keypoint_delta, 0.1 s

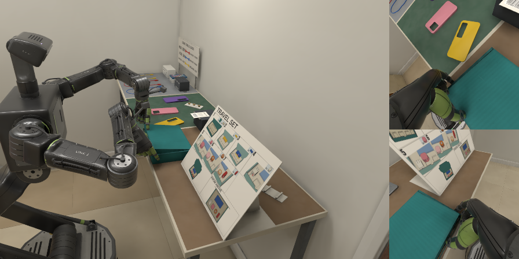R -146 630 986, 31 79 53, 50 34 -80, 43, tips 10 10 124, 17 94 125, 6 43 70, -9 41 62, -21 40 56. L -194 619 1168, 14 87 -48, 14 -50 -86, 50, tips 15 -2 125, 15 -92 125, 6 -43 74, -10 -40 66, -22 -39 60. Base. Camera 680, 3 47 88, 100 -6 0

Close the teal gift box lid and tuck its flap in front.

R500501503506503489490494515t506500501i499490501m500500501r500499501l500500500 L500502497499503504501498497t500500500i500504501m500500500r500500500l500500500 B500500500
